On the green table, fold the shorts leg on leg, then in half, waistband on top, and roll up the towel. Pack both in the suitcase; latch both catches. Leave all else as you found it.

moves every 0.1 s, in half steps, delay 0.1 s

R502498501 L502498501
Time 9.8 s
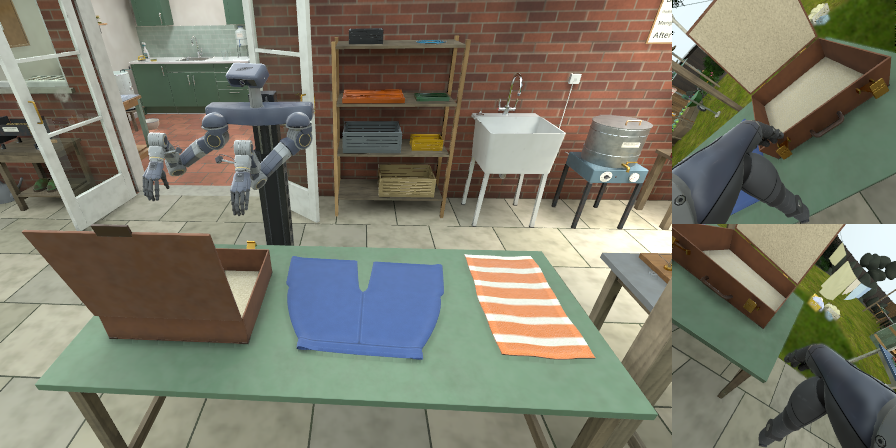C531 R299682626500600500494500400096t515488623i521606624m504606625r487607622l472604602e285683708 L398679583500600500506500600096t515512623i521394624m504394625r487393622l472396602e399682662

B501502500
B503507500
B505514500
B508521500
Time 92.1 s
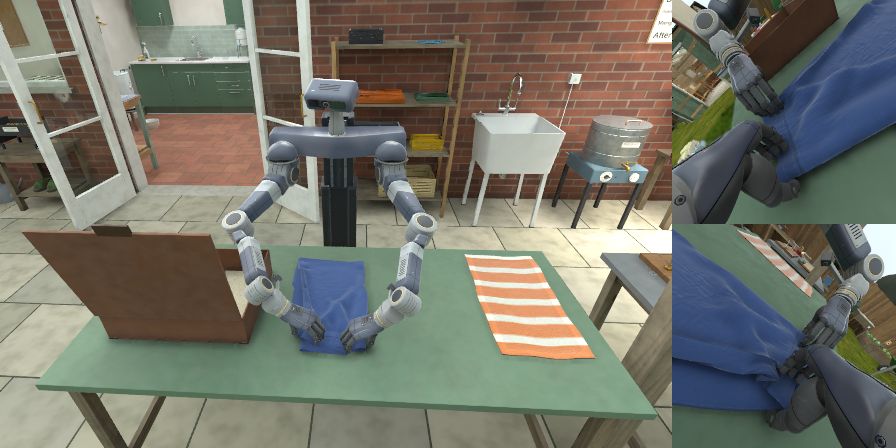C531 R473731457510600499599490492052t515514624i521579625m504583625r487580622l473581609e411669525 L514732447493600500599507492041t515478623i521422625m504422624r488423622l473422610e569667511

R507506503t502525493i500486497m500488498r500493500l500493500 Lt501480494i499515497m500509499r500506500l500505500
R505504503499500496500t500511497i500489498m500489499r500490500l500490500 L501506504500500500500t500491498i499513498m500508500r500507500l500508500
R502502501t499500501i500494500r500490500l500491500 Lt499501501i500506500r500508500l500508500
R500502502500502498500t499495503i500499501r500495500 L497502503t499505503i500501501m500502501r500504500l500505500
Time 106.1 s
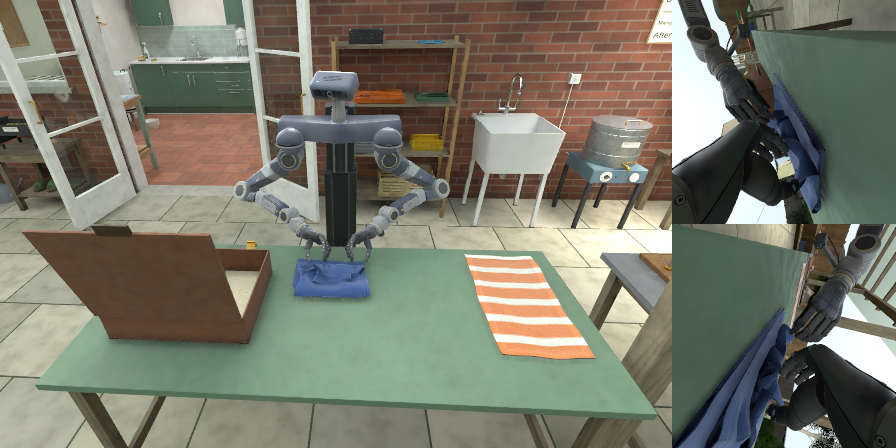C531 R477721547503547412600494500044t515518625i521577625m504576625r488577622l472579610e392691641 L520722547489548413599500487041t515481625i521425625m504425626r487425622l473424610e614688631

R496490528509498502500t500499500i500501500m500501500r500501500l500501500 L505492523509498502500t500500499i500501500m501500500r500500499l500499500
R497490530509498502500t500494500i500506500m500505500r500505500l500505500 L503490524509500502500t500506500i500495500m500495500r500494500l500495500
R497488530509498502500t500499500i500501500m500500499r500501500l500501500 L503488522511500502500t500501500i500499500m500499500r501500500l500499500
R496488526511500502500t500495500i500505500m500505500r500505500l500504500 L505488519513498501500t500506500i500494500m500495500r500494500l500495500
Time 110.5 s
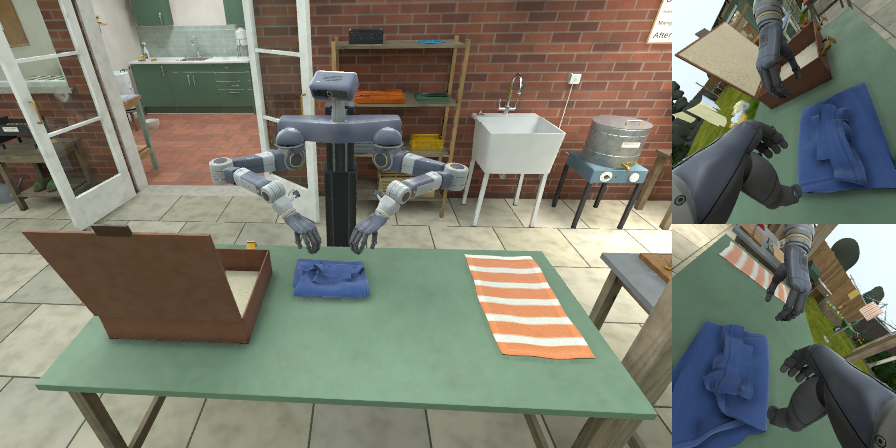C531 R471693526505599486588489455049t515518624i521581626m504583625r487581622l473582610e384643592 L522693524493599486592512536055t515488624i521417626m504418625r488419622l473417611e615649581

R511530477493482497500t499499500i500495500m500495500r500495500l500495500 L479530478492518502500t500496500i500505500m500505500r500505500l499504498
R511532475493482496500t500501500i500496500m500495500 L479532478492518502500t500496500i500505500m500505500r500504500
R511532475491482496500t500503500i500495500m500495500r500495500l500495500 L479534478493518504500t500496500i500505500m500505500r500505500l500505500
R513534474491482498500t500503500m500495500l500496500e521538483 L479534480493516504500t500496500i500505500m500504500e478534485
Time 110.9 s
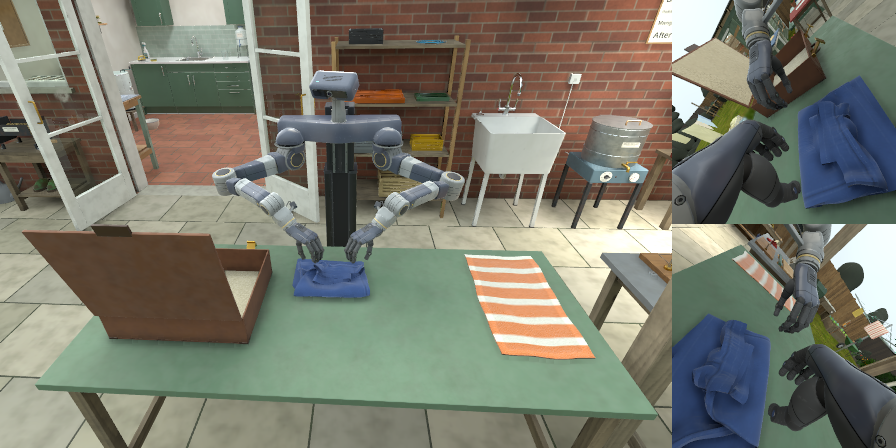C531 R474700520510598481593484468043t515518624i521575626m504577625r487576622l473578609e387653589 L517701518489598482596515523044t515483624i521423626m504424625r488424622l472421609e611657577

R513536476493482497500t500504500i500497500m500499500r500495500l500495500e522534480 L479534482493516504500t500496500i500506500m500505500r500505500l500506500e476530485
R512536481493486497500t501514497i500492498m500497499 L482534484493516504500t500496500e476532487
R510534483493488497500t500504500i500495500m500495500r500495500l500495500 L484534485495514503500t500496500i500505500m500505500r500505500l500505500
R509532486496490499500t500503500m500496500 L485534489497510503500t500496500
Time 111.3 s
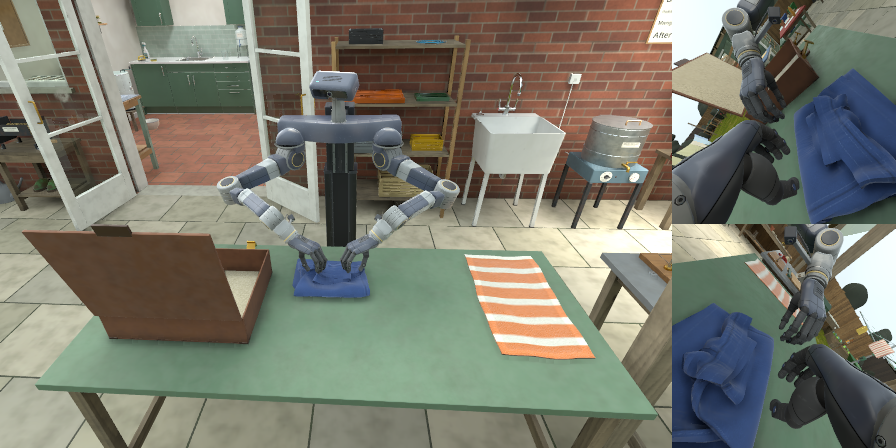C531 R477709514514596478596481481029t515527623i521569625m504573625r487571622l473573609e391662586 L512709513484596479598519510034t515479625i521430626m504430625r488429622l472427609e606665574

R508532490496492499500t499499502i500498501m500496501r500496500l500496500 L488532493496506501500t500495500i500504500m500504500r500504500l500504500
R507530496m500496500 L491530496t500495500
R506530501t500505499i500496499m500498500r500498500l500498500 L494530499498502500500t500495499i500504499r500502500l500502500
R505532503t500502500i500499500m500497500 L495532503t500497500i500502500m500501500
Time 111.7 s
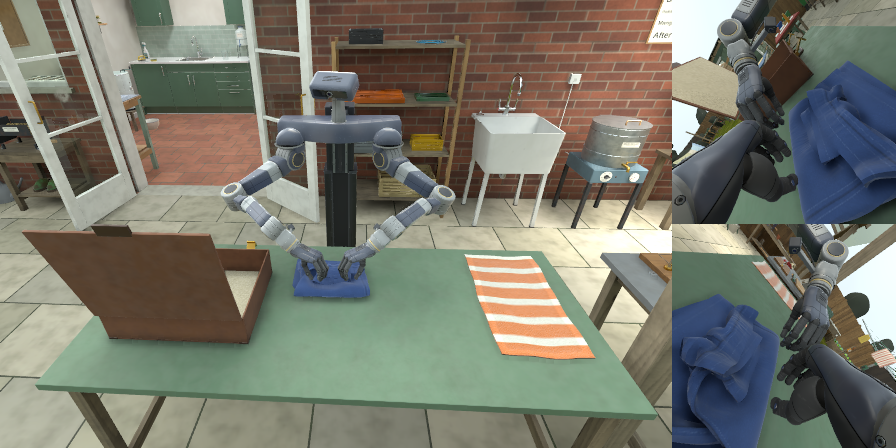C531 R478716512516596476597480486025t515527625i521566626m504568625r487567622l472569609e395668584 L510716511482596478598520505025t515474625i521434626m504434625r488434622l472432609e602671573

R505536505t501505499i500497500m500499500r500498500l500498500e510516498 L495534505t500496499i500503499m500502499r500502500l500502500e492514502
R505534503t501508498i500496499m500498499 L495534505t499499500i500501500m500502500
R503532503t500501500i500499500m500499500r500498500l500498500 L497532505t500497500i500502500r500502500
R503524505t500503499i500498499m500498499 L499524504t500500501i500500501
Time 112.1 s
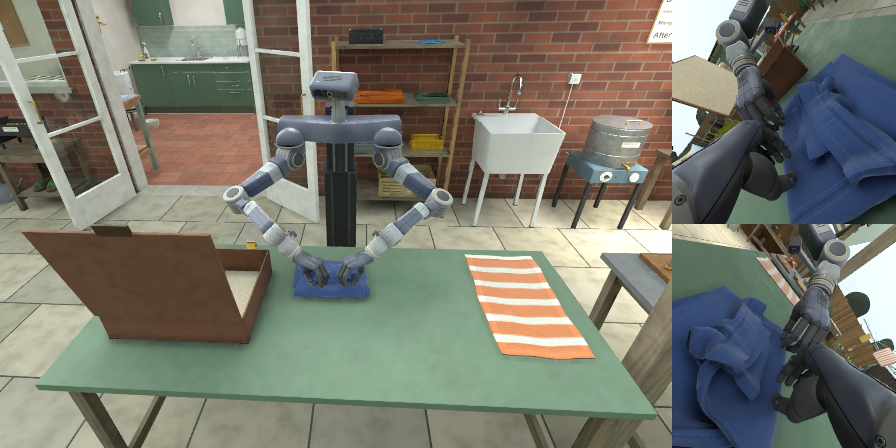C531 R479724512516596476597480486015t516534623i521562625m504566625r487565622l472567609e397672585 L509724512482596478598520505019t515470624i521437625m504436625r488435622l472433609e600674574

R503514503t499496502i500501501m500498501 L499514504t500495499i500502500m500501500r500505500l501505500
R500506502t500501500i500499500m501500500r500496500l500496500 L499506502t501491498i500505499m500503499r500506500l501507500
Rt500505499i500497500m500499500r500496500l500496500 Lt500493498i500504499r500506500
Rt500498500i500501500m500499500r500501500l500501500 Lt500498500i500502500
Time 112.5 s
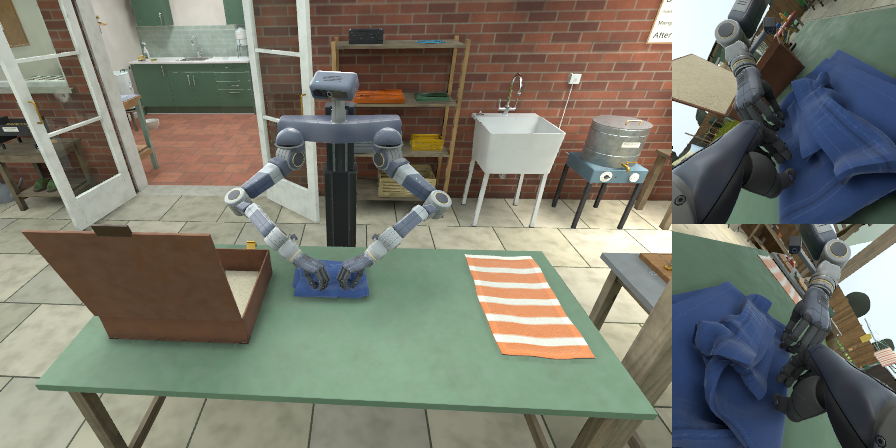C531 R480727512516596476597480486016t515533624i521562625m504564625r487562622l472564609e398675585 L508727512482596478598520505011t516464623i521440625m504438625r488441622l473439609e599677575

Lt500502500l500502500
Lt500503501i500499500m500500501r500501500
Lr500501500
hold
R501498504 L501498504t500501500
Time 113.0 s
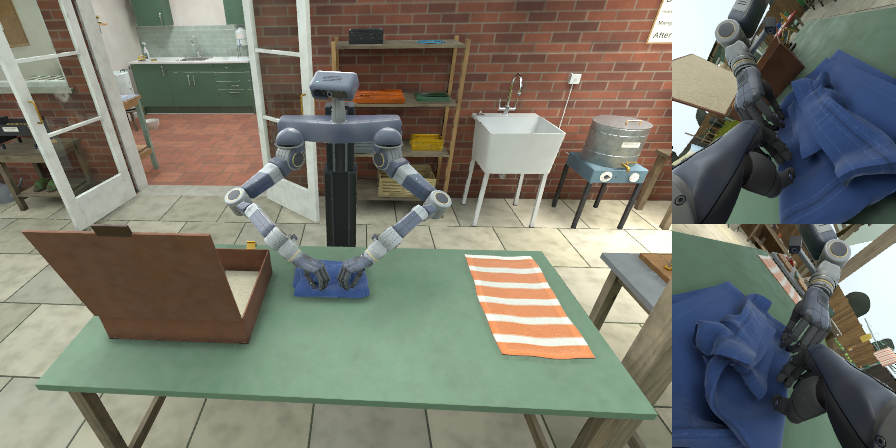C531 R480727512516596476597480486017t515531624i521563625m504563625r487564622l472566609e398675585 L508727512482596478598520505011t515465624i521440625m504439625r488443622l473442609e599677575

R502498508 L502500508l500501500
R501498512 L501500512t500501501
R500500518 L500498518t500501501
R502500524 L501498522
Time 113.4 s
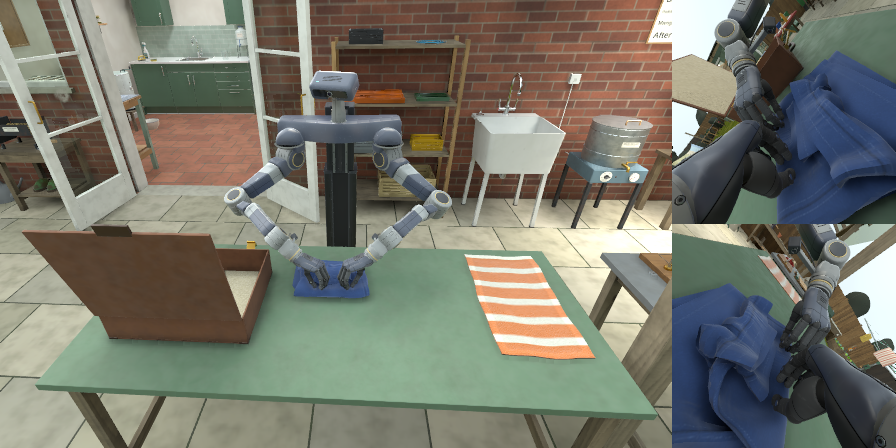C531 R480727514516596476597480486018t515531624i521563625m504563625r487564622l472566609e397675586 L508727514482596478598520505012t515466624i521440625m504439625r488444622l473442609e600677575

R500498527e490494509 L502498526m500501500r500501500e512496509
R501498529 L501498531
R501500531 L503498530502498500500
R503500532 L503500530t500503500i500497501m500498500r500493500l500495500
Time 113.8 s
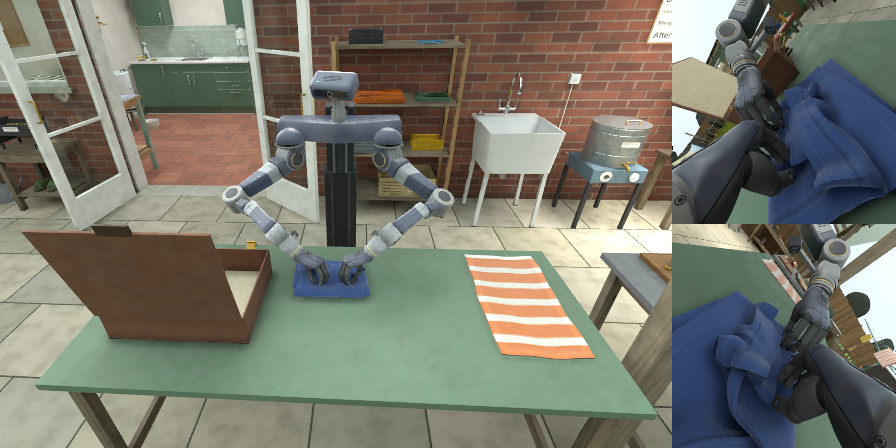C531 R480727520516596476597480486018t515531624i521563625m504563625r487564622l472566609e394674589 L509727520482596478598520505012t515467624i521440625m504439625r488444622l473443609e603677578

R501498531 L502500528m500497500r500492500l500493500
R501498529 L501498529l500493500
R501498531 L501498531i500499500l500495500
R501498533 L503498532e513496513
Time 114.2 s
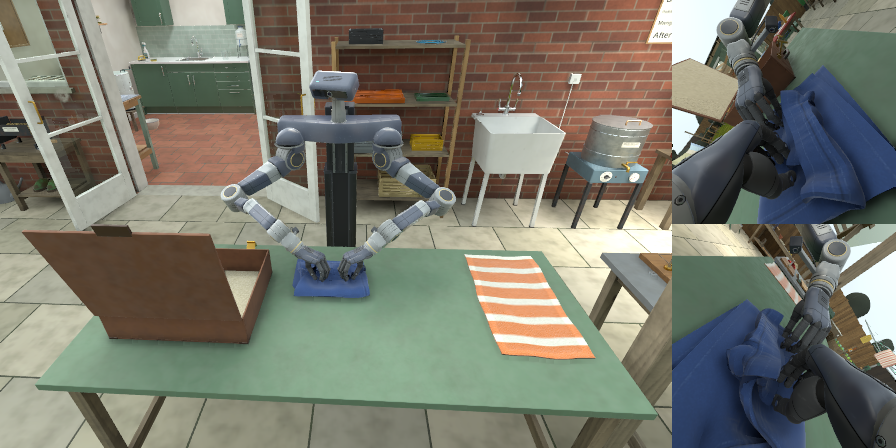C531 R480727526516596476597480486018t515531624i521563625m504563625r487564622l472566609e392674593 L509727526482596478598520506017t515469624i521437626m504437625r488437622l473436609e605677581

R502496534e488490511 L504496534l500499500e516494515
R502496536 L504494534e514496515
R502496536 L504496536e514498517
R502494536 L504496536e514498517
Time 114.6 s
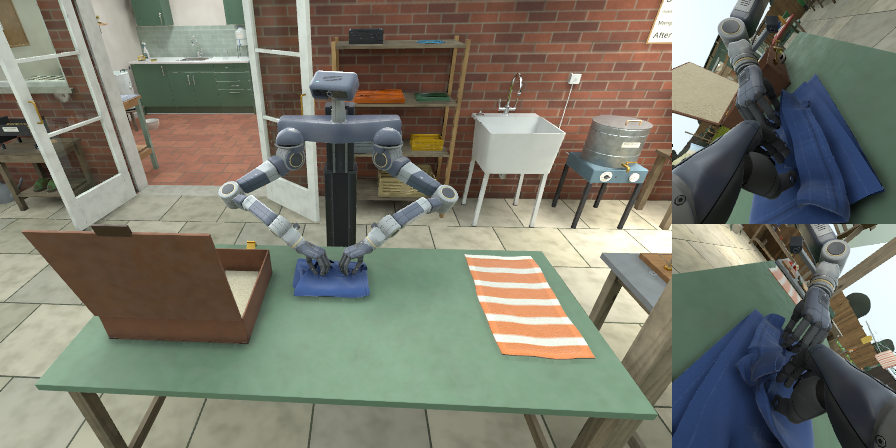C531 R481726534516596476597480486018t515531624i521563625m504563625r487564622l472566609e389673596 L510726533482596478598520506018t515470624i521437626m504437625r488437622l472434609e609676585

R502494536 L504496536e512498518
R502494534 L503494532e512496516
R501496533 L503494530e509498514
R501496529 L502496528e511498514
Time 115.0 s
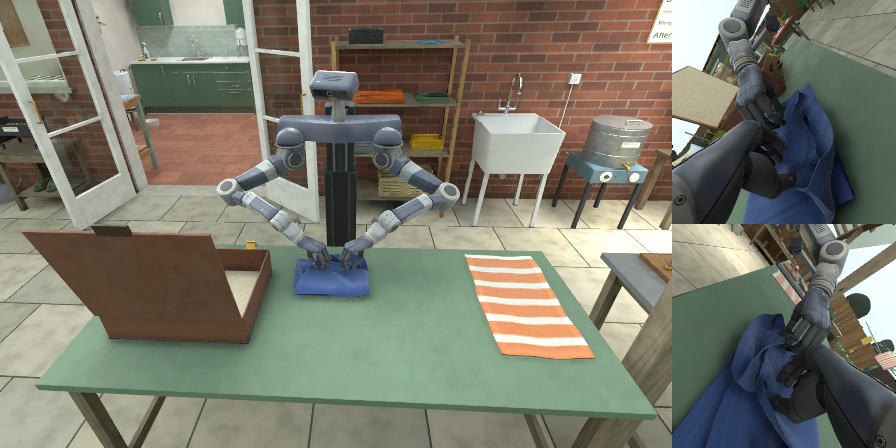C531 R481725541516596476597480486018t515531624i521563625m504563625r487564622l472566609e386671600 L511725540482596478598520506018t515470624i521437626m504437625r488437622l472434609e612675589

R502496526 L502498526e509498510
R501496520 L503496520
R501496514 L501496512
L500498508
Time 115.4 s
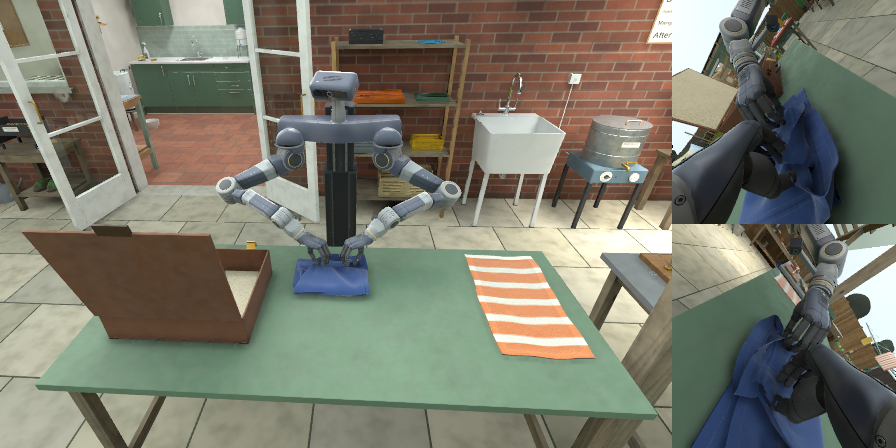C531 R481724546516596476597480486018t515531624i521564625m504563625r487564622l472566609e384670603 L511724545482596478598520506018t515469624i521437626m504436625r488437622l472434609e614675592

L501500504
hold
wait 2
R499500506502500501500 L501500504
L501500506
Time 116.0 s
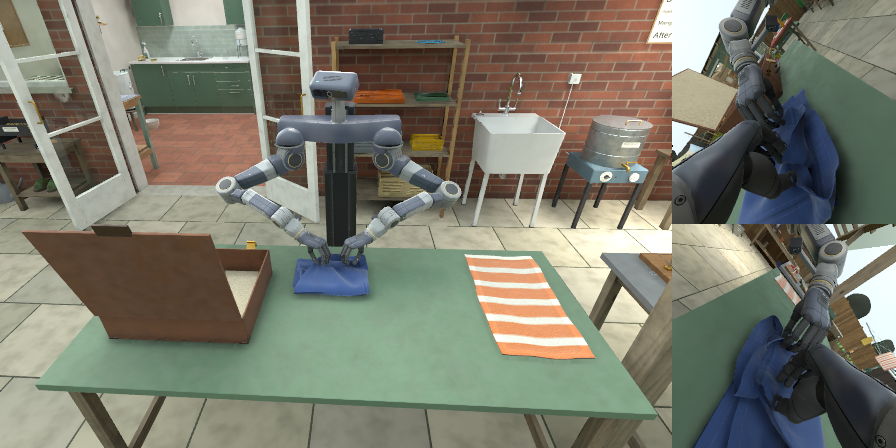C531 R481724546516596476597480486018t515531624i521564625m504563625r487564622l472566609e384670603 L511725545482596479598520506018t515469624i521437626m504436625r488437622l472434609e614675592

R502500510 L500500508
R503500512502500500500 L501500512502500501500
R502500516504500499500 L502500516
R500502518504500499500 L500500518504502499500
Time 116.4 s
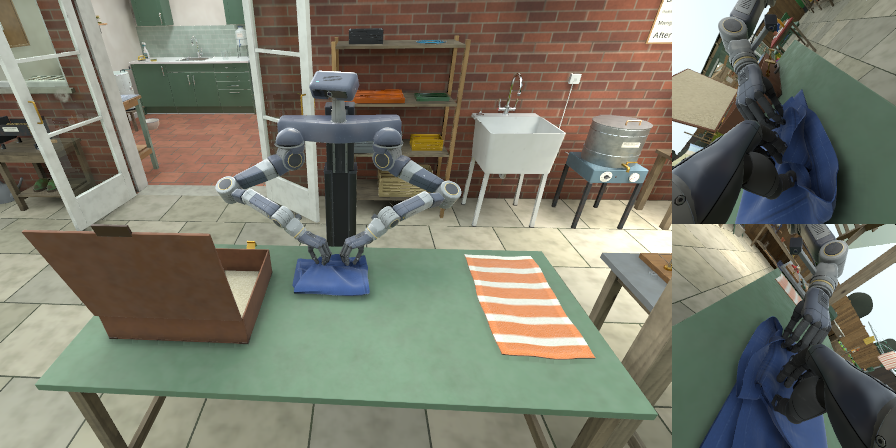C531 R481725548516596478597481485018t515531624i521564625m504563625r487564622l472566609e384670603 L512725547482596479598520506018t515470624i521437626m504436625r488437622l472434609e614675593

R500502518504500499500 L500502518504500499500
R503502520504500501500 L503502520504500501500
R503502522504500501500 L503502522504500501500
R503502522506500501500 L501502522504500499500
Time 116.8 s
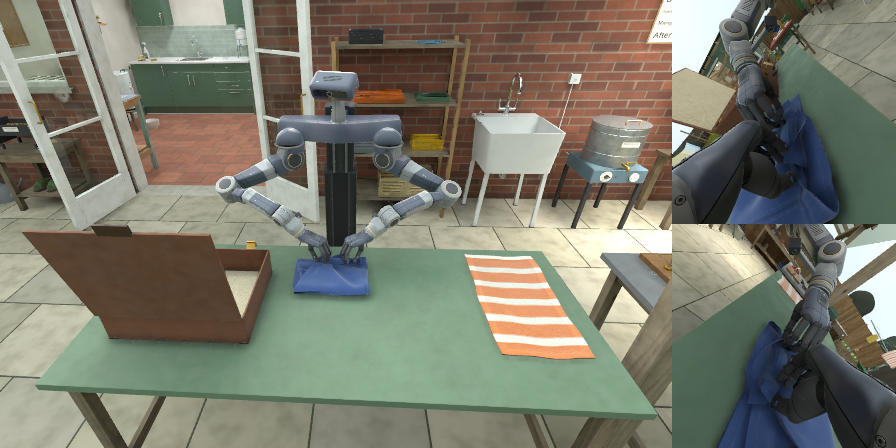C531 R482725552516597481597481485018t515531624i521564625m504563625r487564622l472566609e384670605 L512725551481597482598520506018t515469624i521437626m504436625r488437622l472434609e615675595

R501500522506500499500 L501500522506500499500
R501500522504500499500 L503500520
R503500520504500501500 L503502520504502501500
R503500520504500501500t500499500m500501500 L501500520504502501500t500501500i500499500r500499500
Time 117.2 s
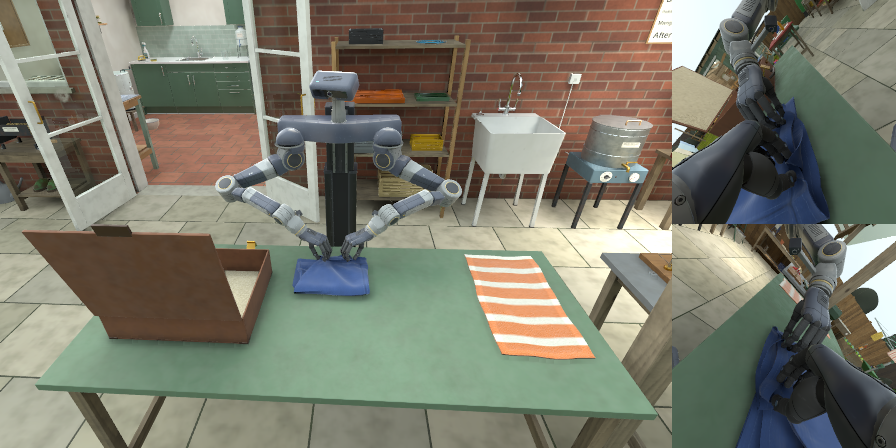C531 R482726557516597485597481484018t515531624i521564625m504563625r487564622l472566609e383670607 L512726555482597486598519507018t515470624i521437626m504436625r488437622l472434609e616675597

R501500520 L503498520504500499500
R501498520504500501500t500498500i500501500r500501500l500501500 L503498520t500502500m500499500r500498500l500499500
R501496520m500501500 L503496520503500497500t500501500i500499500
R499494521502500501500t500498500i500502500m500502500r500502500l500502500e496486501 L503494520503500497500t500502500i500498500m500498500r500498500l500498500
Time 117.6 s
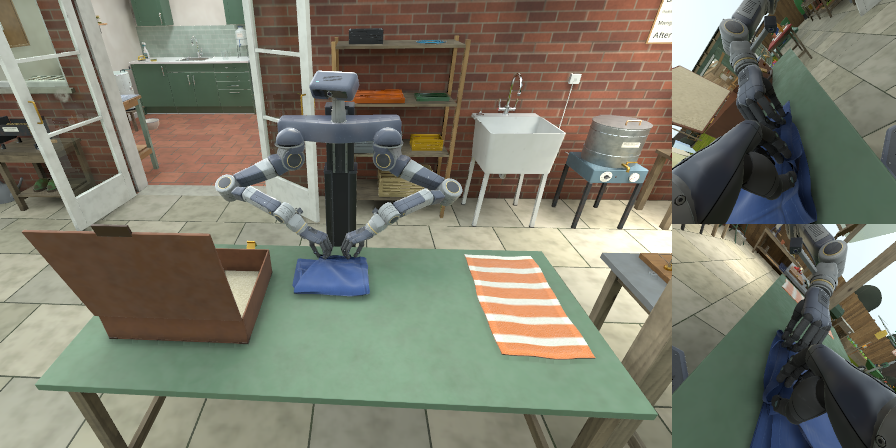C531 R482726561516598488597482483019t515530624i521564625m504564625r487564622l472566609e382670608 L513726560482598488598519507019t515470624i521436626m504436625r488436622l472434609e617675599

R498492519503500503500e495484497 L503492520503500497500t500501500
R498490519503500503500t500498500i500502500m500502500r500502500l500502500 L505492519503500497500t500502500i500498500m500498500r500498500l500498500
R497490513503500503500 L503490514501500498500
R497488507t500497500i500503500m500502500r500503500l500503500 L504486507501498498500t500503500i500498500m500497500r500497500l500497500e502484491
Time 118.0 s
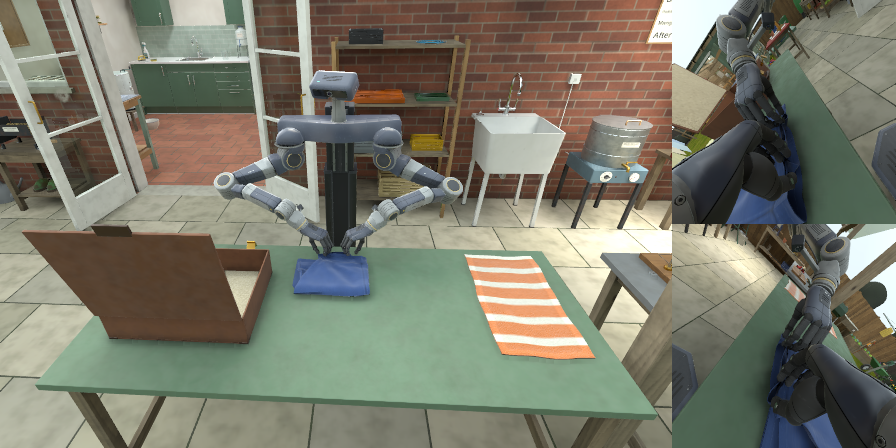C531 R482724565514599490597485483023t515528624i521566625m504566625r487566622l472568609e381667608 L514724564484598491598516508023t515472624i521434626m504434625r488434622l472432609e618674599

R497482503502502501500m500502500 L506482501501496496500i500498500r500498500e504484491
R493476496501506504500t500497500i500503500m500503500r500504500l500504500 L507478494501496496500t500503500i500497500m500497500r500497500l500496500e502488491
R490470492501508504500i500502500r500502500 L508472490501492498500m500498500e505484495
R489464488500510502500t500497500i500503500m500504500r500503500l500503500 L511464487500488498500t500503500i500496500m500497500r500497500l500497500
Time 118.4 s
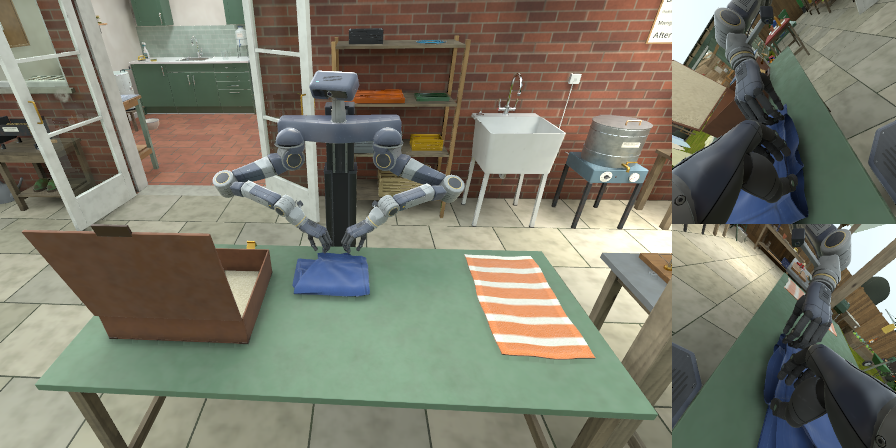C531 R480720565511599491597487481029t515525624i521569625m504568625r487569622l472571609e381664607 L515721564487599492599514510028t515475624i521432626m504431625r488431622l472429609e619671598

R486462485501514504500 L515460484499486496500t500503500m500497500l500498500
R486458483501516504500t500496500i500504500m500504500r500504500l500503500 L516458482499486496500t500503500i500497500m500497500r500497500l500497500
R486456483501514504500 L516456480501486496500t500503500i500498500m500497500r500497500l500497500
R485456481499516504500t500496500i500504500m500503500r500504500l500504500 L516456480501484496500t500504500i500497500m500497500r500497500l500497500
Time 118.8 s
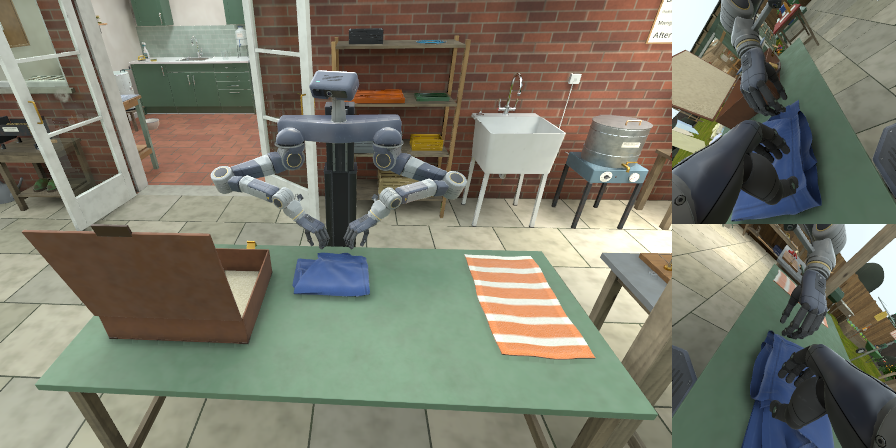C531 R477712562508599491595490471035t515522624i521572625m504572625r487573622l472574609e379659607 L518712560490599490597511520035t515478624i521428626m504428625r488428622l472426609e620666597

R486458483499516504500 L516458480500484498500i500497500m500497500r500497500l500497500
R486460485500514502500t501496500i500503500m500503500r500503500l500504500e497470497 L514460480500486498500t501503500i500497500m500497500r500497500l500497500
R489464486500512502500e499470494 L513464485499488496500t501503500i500497500m500497500r500497500l500497500
R491470486500510502500t500496500i500503500m500504500r500503500l500503500e499476494 L511470487500490498500t500503500i500497500m500497500r500497500l500497500
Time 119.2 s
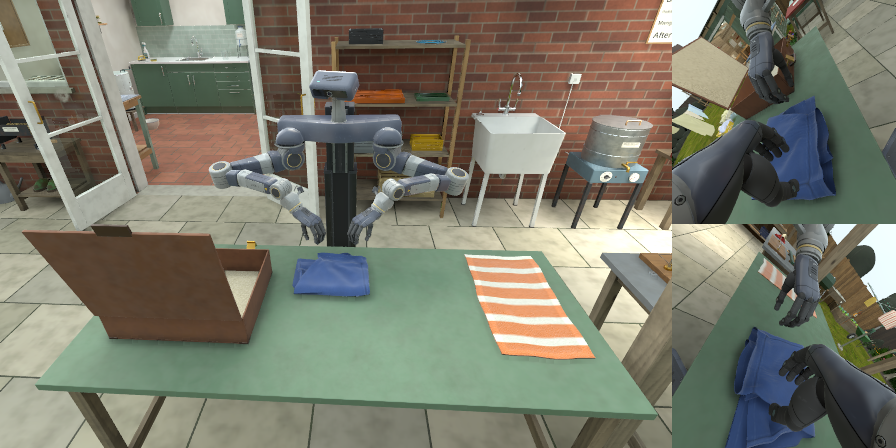C531 R474703557504599490591492460043t515518624i521576625m504576625r487577622l472578609e378653606 L522703555494599490595509531042t515482624i521424626m504424625r488424622l472422609e621661596

R494480491500508502500t500497500 L508480490500492498500t500503500i500497500m500497500r500497500l500497500
R495486495 L505488495
R498492499498502500500 L502492500500498500500
Lt500501500
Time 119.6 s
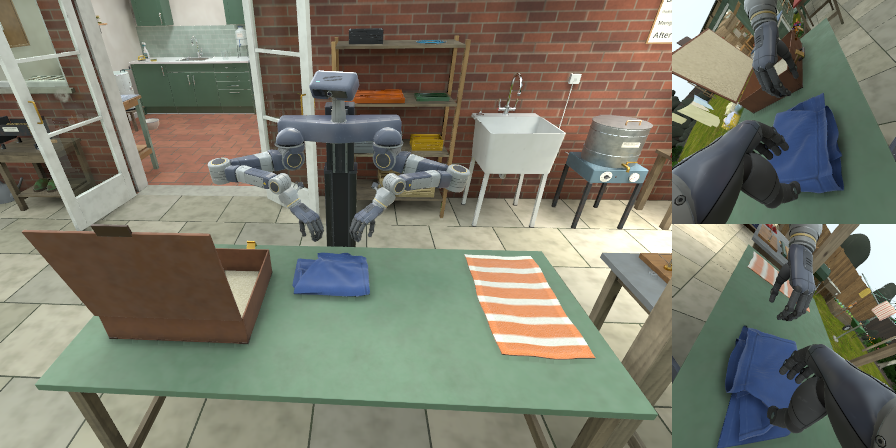C531 R472698555502600491589494455050t515514624i521579625m504579625r487579622l472581609e378649606 L523698552496599490593508537049t515485624i521421626m504421626r487420622l472418609e622657595

hold
hold
B500501500
B499506500
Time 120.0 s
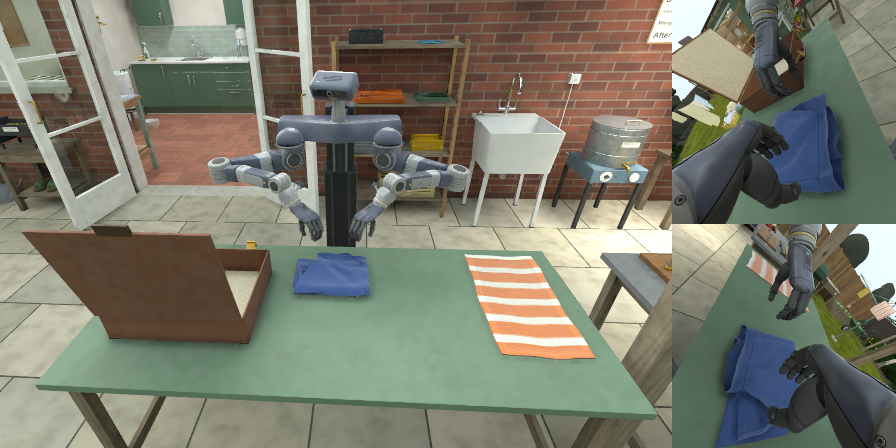C531 R472697555502599490589493454050t515514624i521579625m504580625r487579622l472581609e378649606 L524698552496599490592508537050t515486624i521421626m504420626r487420622l472418609e622657595

B498513500
B498519500
B498525500
B497531500
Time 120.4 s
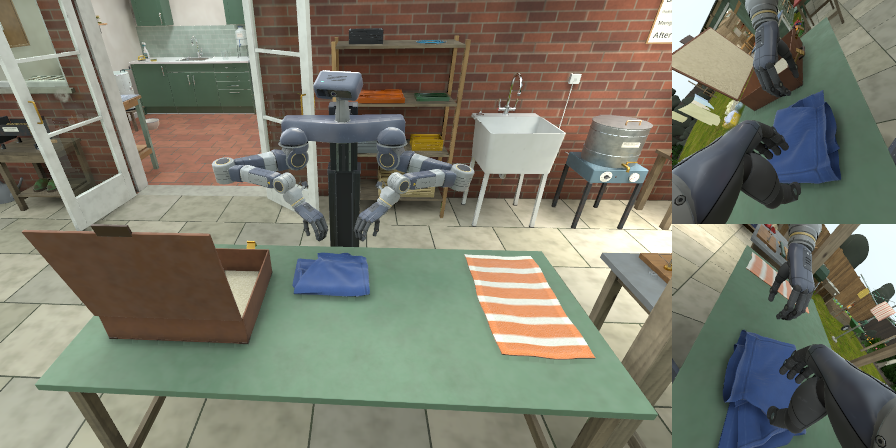C531 R478697555503599490589493454050t515514624i521579625m504580625r487579622l472581609e383649606 L530697553496599490593508537050t515486624i521421626m504420626r487420622l472418609e627657596

L502500500 B495537500
B495542500
B495547500
B494551500
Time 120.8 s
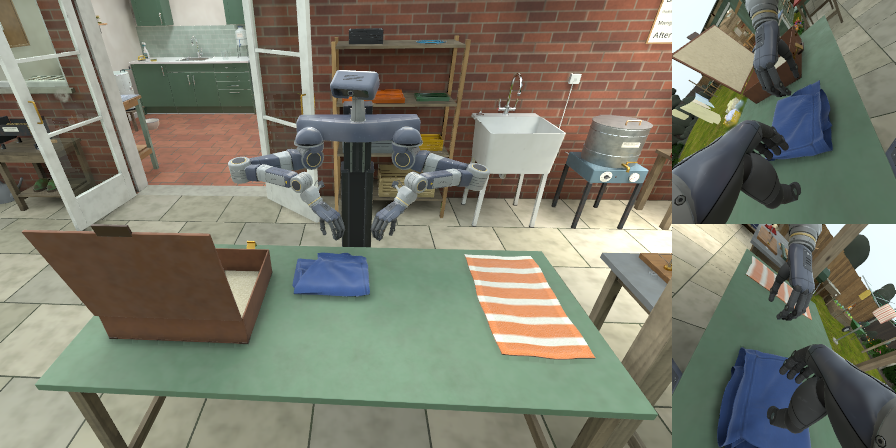C531 R496697556502599490589493454050t515514624i521579625m504580625r487579622l472581609e399649607 L547697554496599490592508537050t515486624i521421626m504420626r487420622l472418609e643657596

B493556500
B493560499
B493563499
B493565500
